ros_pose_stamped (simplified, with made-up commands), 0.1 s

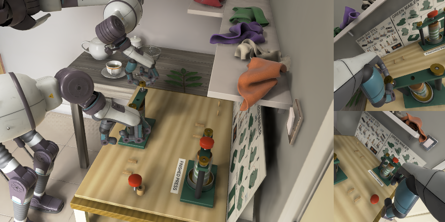R 687 -276 230, 2 1 -100, 93 37 2, 29, tips 24 24 134, 25 92 135, 8 54 93. L 619 105 204, 2 2 -100, -96 -29 -2, 11, tips 24 -36 133, 27 -78 135, 9 -56 79. Base. Camera 936 -907 841, -16 80 -58, 97 24 6
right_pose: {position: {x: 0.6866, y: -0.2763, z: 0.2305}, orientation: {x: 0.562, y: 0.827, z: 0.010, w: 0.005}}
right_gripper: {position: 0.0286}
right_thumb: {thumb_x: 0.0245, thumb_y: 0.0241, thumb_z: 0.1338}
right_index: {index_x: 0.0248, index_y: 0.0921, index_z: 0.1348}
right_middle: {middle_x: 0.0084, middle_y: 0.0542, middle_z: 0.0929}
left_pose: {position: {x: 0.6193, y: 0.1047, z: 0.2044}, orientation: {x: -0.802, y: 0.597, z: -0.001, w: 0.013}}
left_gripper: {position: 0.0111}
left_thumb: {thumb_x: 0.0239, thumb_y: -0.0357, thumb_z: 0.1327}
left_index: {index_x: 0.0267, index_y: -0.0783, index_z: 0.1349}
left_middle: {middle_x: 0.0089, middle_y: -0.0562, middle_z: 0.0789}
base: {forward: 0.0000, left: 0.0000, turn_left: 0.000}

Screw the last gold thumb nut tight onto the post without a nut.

right_pose: {position: {x: 0.6867, y: -0.2762, z: 0.2302}, orientation: {x: 0.562, y: 0.827, z: 0.010, w: 0.005}}
right_thumb: {thumb_x: 0.0244, thumb_y: 0.0242, thumb_z: 0.1339}
right_index: {index_x: 0.0248, index_y: 0.0921, index_z: 0.1347}
right_middle: {middle_x: 0.0084, middle_y: 0.0542, middle_z: 0.0930}
left_pose: {position: {x: 0.6203, y: 0.1047, z: 0.2024}, orientation: {x: -0.802, y: 0.598, z: -0.001, w: 0.013}}
left_gripper: {position: 0.0000}
left_thumb: {thumb_x: 0.0251, thumb_y: -0.0458, thumb_z: 0.1286}
left_index: {index_x: 0.0283, index_y: -0.0679, index_z: 0.1305}
left_middle: {middle_x: 0.0089, middle_y: -0.0563, middle_z: 0.0789}
base: {forward: 0.0000, left: -0.0001, turn_left: -0.001}
